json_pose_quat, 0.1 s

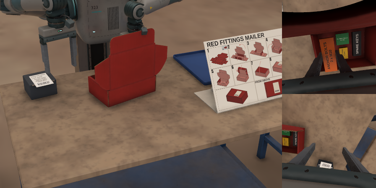R 705 -364 227, 0 0 -100, 24 -97 0, 100. L 582 -10 112, 0 1 -100, 24 -97 -1, 44. Base. Camera 2156 -630 917, -81 33 -49, 38 93 1
{"right": {"position": [0.705, -0.364, 0.227], "rotation": [0.002, -0.993, -0.120, 0.001], "gripper": 0.100}, "left": {"position": [0.582, -0.010, 0.112], "rotation": [0.004, -0.993, -0.121, -0.001], "gripper": 0.044}, "base": [0.000, 0.000, 0.000]}

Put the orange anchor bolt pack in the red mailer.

{"left": {"position": [0.580, -0.009, 0.093], "rotation": [-0.001, -0.993, -0.116, 0.001], "gripper": 0.040}}
